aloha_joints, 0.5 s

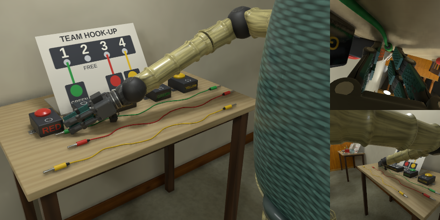R joints 85 15 69 98 -2 12 88, 708 327 32, 27 89 -38, -96 29 0, 25. Torso joints 588. Camera -206 616 513, 73 -53 -43, -60 -80 -1
[1.483, 0.254, 1.205, 1.713, -0.033, 0.213, 1.544, 0.22, 0.588]

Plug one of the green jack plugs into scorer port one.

[1.482, 0.255, 1.205, 1.713, -0.033, 0.214, 1.544, 0.00, 0.588]
